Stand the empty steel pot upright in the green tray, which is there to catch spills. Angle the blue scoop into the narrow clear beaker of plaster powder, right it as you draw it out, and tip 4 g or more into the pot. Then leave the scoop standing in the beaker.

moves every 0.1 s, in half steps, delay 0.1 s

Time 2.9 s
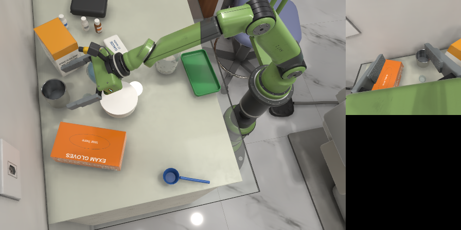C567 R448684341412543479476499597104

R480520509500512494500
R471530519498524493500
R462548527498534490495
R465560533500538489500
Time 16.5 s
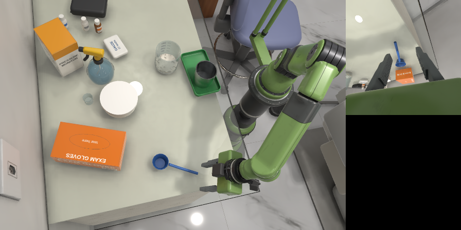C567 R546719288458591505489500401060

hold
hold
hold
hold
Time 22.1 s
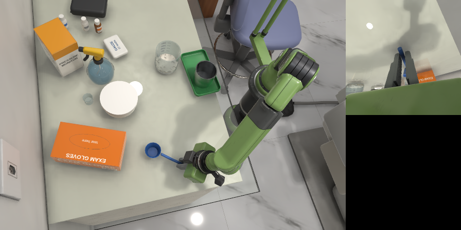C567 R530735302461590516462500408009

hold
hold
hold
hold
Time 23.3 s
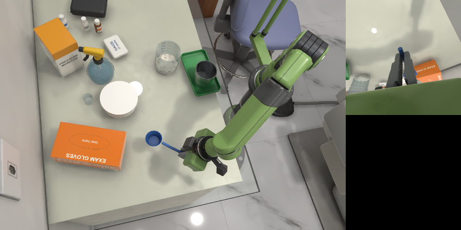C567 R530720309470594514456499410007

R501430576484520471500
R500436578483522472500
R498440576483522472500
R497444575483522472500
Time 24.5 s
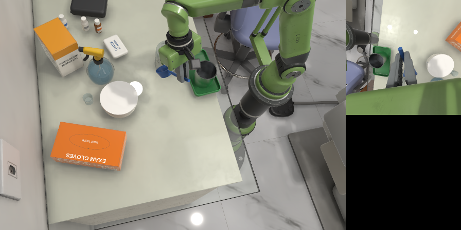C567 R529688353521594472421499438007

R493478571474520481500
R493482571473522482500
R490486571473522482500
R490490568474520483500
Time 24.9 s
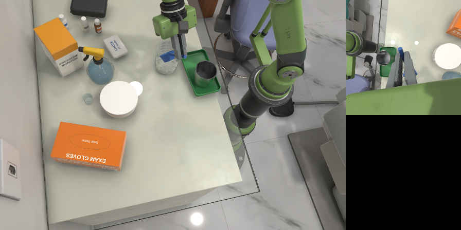C567 R527683368526583452413499451007

R493494562476518485500
R494496550480514489500
R495498534487510493500
hold
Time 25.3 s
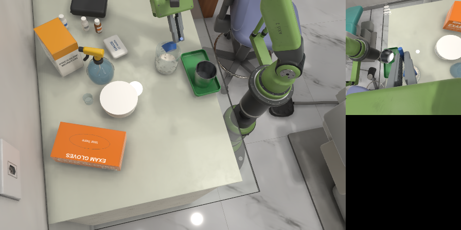C567 R526682379527572436408500461007

R499500504497502500500
R500500500
hold
hold
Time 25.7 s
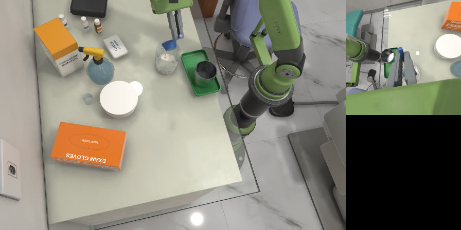C567 R526682380526571434407500462007

R499518501494500497500
R497536503489500495500
R496550507481500490500
R496552507479500490500
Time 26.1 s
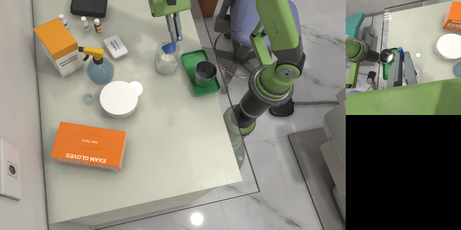C567 R525686381528567431407500462007

R496550507476500490500
R497544506476500490500
R497534506480500492500
R499528504484500493500
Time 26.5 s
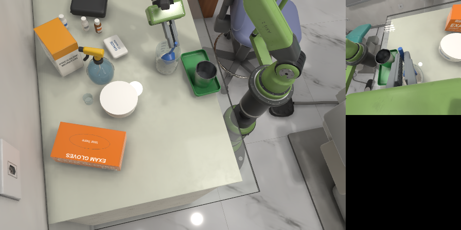C567 R524696382532552421407500462007

R500526500
R500526500
R500524500
R499524501
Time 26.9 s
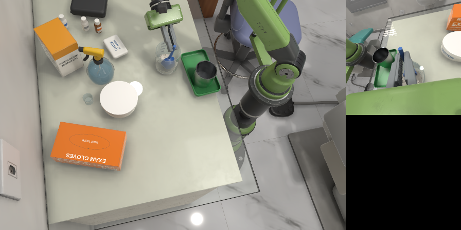C567 R524701382533547419407500462007

R497520509503500500500
R493516518506500503500
R492514523511500505500
R493514524516500507500
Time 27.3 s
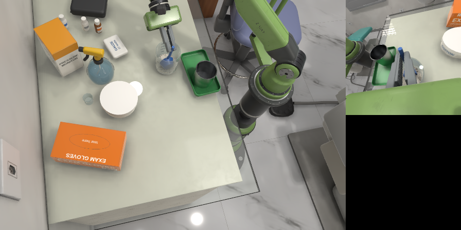C567 R523704384533549419407500463007

R493518521523498508500
R496520516526498508500
R500518503524498510500
R506516494521500510500
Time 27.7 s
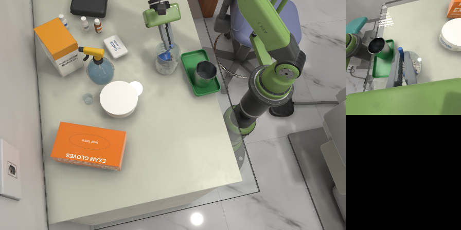C567 R522705387530561427407500462007

R506514491521500510500
R505514489523500508500
R505514486526500511500
R507514484527500512500
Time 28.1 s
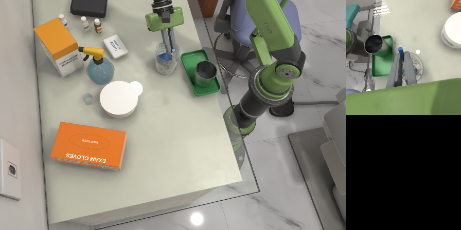C567 R523707385526572436407500462007

R508510483529500514500
R510504479530500512500
R510494476533500512500
R511486474536500515500
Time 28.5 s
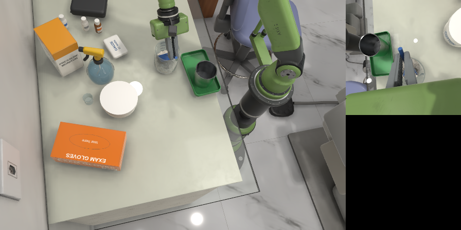C567 R525709382521584449407500462007

R510488476538500518500
R510494479540500516500
R508502480538500515500
R507506484538500515500
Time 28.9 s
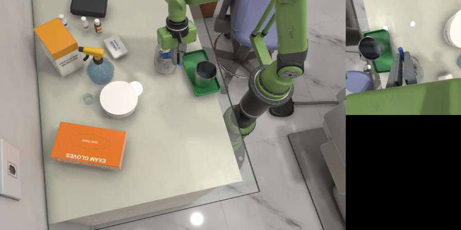C567 R527707376510597476407500462007

R504508490538500518500
R501510496538500518500
R499510501540500516500
R497510506540500516500
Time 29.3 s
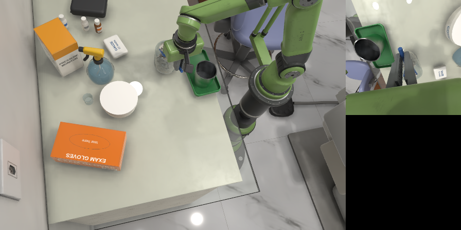C567 R528709375499600502407500462007

R500500500537500516500
R504492490534500514500
R505490486527500509500
R505492489520500508500
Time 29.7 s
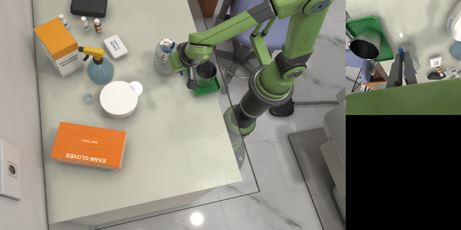C567 R528709374489596527408500462007

hold
R501498499
hold
hold
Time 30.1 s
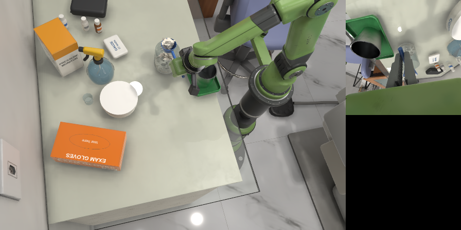C567 R528708373486593533408500462007

hold
hold
hold
hold
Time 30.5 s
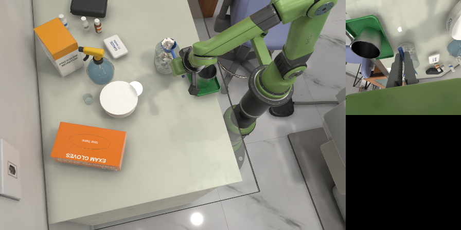C567 R528708373487593533408500462007

R501498499
R511492491500504500500
R522484483500510500500
R539476471500516500500
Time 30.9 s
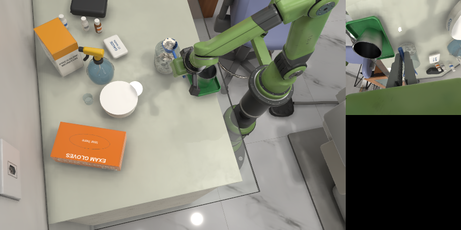C567 R530707372487593533407500463007

R553474462500520500500
R566484452500526500500
R574498446500530500500
R577518444501530499500
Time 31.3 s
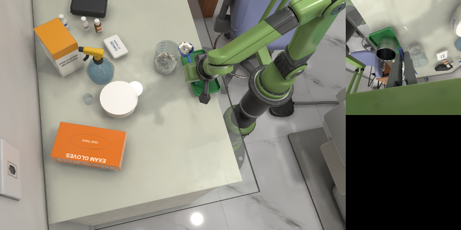C567 R540703364492593535402499478007

R573532448499528499500
R552524461484520496500
R531506474469512498500
R512486484460506498500
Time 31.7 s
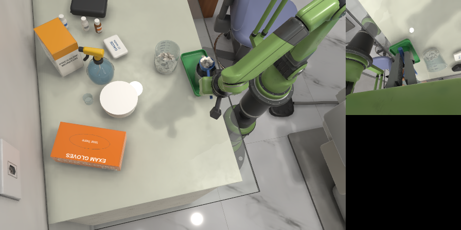C567 R553707355498595530400500494007

R506476491460502498500
R501472496459500496500
R499472499458500498500
R499472504459500499500
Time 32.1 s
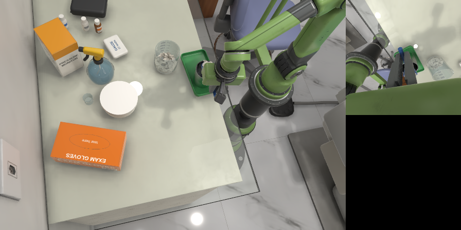C567 R554703353500600502400500496007

R499472507460500498500
R499474510460500498500
R499474510460500498500
R500472511459500499500
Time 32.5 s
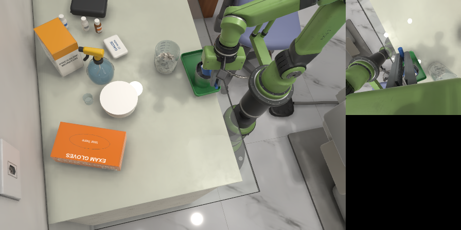C567 R554697354501597474400500496007

R500472514459500499500
R500474517460498498500
R500478520459498496500
R498478523458500498500
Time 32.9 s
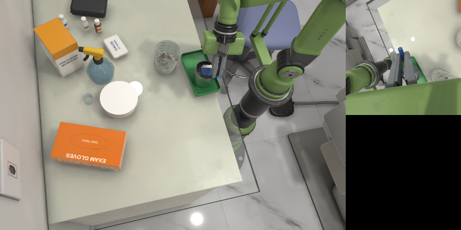C567 R554692357502585448400500496007

R498480525459500499500
R499480527460498498500
R499480527460498498500
R499482530459500496500
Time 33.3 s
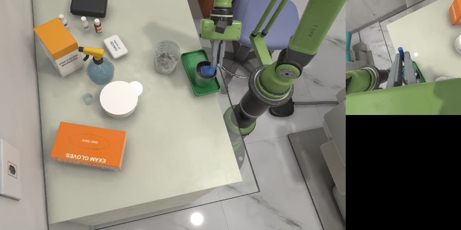C567 R553688362503567426400500496007

R499484533458500498500
R498488534459500499500
R498488534460500498500
R499490535460500498500
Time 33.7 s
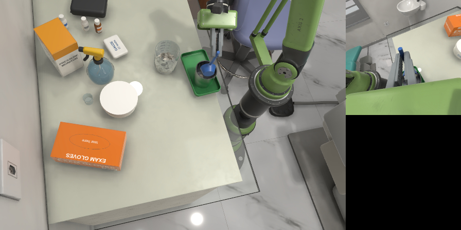C567 R553685369503543410400500496007

R499492535463500498500
R498496534465500499500
R498498534466498498500
R498502534466498498500
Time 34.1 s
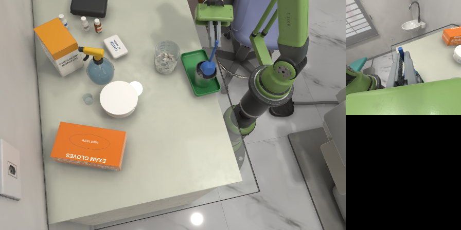C567 R553683376503519402400500497007

R499502533467500499500
R499502530470500499500
R500502525476500499500
R499502518482500499500
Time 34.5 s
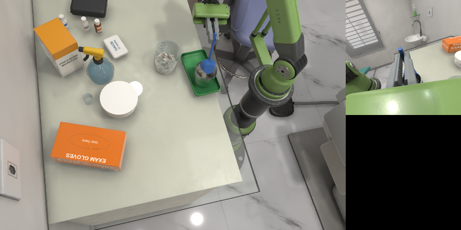C567 R553683382504497400400500496007

R499500513487500499500
hold
R500500503
hold
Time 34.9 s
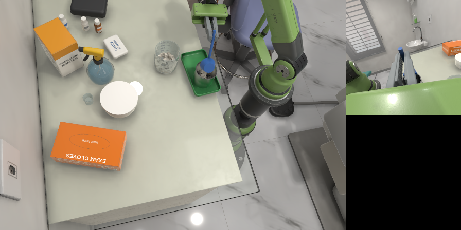C567 R553684385504490401400500496007

hold
R500500500499500501500
hold
hold
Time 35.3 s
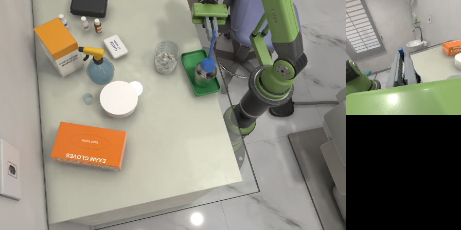C567 R553684385504490401400500496007

hold
hold
hold
R501498493507500498500
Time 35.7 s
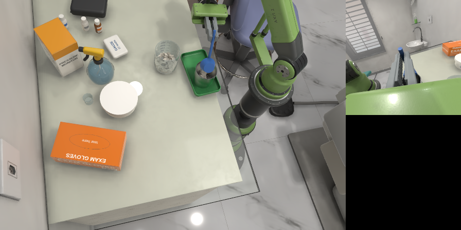C567 R553684385504489401400500496007

R503496483516500501500
R502494472527500501500
R501494465534500502500
R499492460538500501500
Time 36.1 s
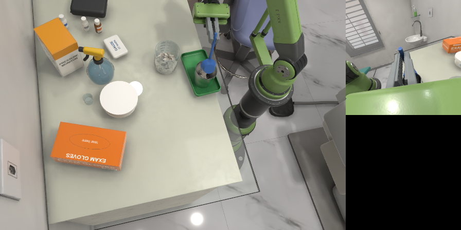C567 R553683381504502400400500496007

R501492459540500502500
R502490460541500501500
R502490460542500502500
R502490460542500502500
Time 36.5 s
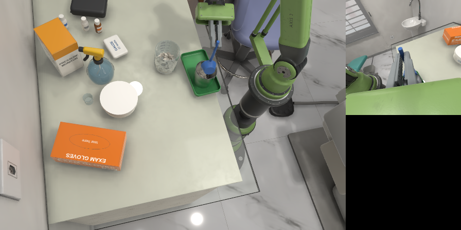C567 R553681373504530405400500496007

R498490465540500502500
R483482478537500502500
R462474494535500501500
R430474515531502502500
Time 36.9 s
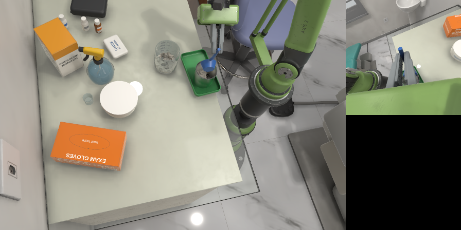C567 R551678367504555416400500495007

R404482533525502502500
R392502543523500502500
R393522544521500501500
R406544540518502501500
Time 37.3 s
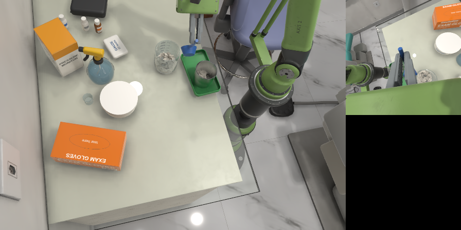C567 R533676373504569428400500495007

R427560532516502501500
R455570521
R479574510504500501500
R494572506504500501500
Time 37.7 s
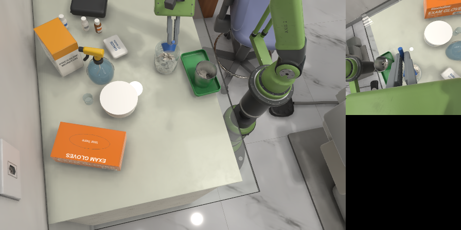C567 R520688379503575434400500496007

R500568503507500501500
R501562504508500500500
R501556501508500500500
R501544501510500501500
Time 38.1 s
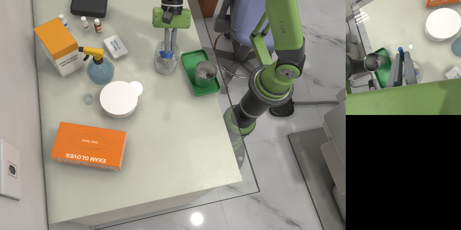C567 R520701379503578438400500496007

R500530500510500501500
R499524501513500501500
R499520501514500500500
R501518501516500501500
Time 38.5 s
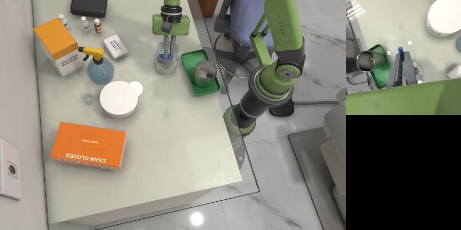C567 R520707379502583444400500496007

R501516501513500501533
R500510500
R500504500503500500500
hold
